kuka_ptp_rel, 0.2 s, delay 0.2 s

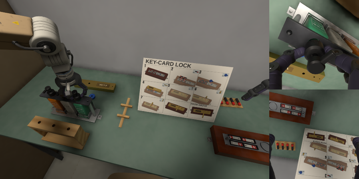R joints -18 138 37 119 -72 43 60, 309 -357 374, 0 0 -100, 0 100 0, 126, tips 0 -74 146, 0 74 147. L joints 111 27 -128 94 -64 11 89, 438 290 175, 6 9 -99, -42 91 5, 26, tips 0 22 145, 0 -20 146. Torso joints 617. Base. Head 3 49. Camera 93 3 633, 66 3 -75, 5 -100 0

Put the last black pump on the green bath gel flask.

R: PTP_REL {A1 0.09, A2 0.01, A3 0.00, A4 -0.02, A5 -0.06, A6 0.08, A7 -0.04}
L: PTP_REL {A1 -0.48, A2 2.56, A3 1.85, A4 1.89, A5 -0.02, A6 -2.16, A7 -18.48}
L: GRIP(11.0)
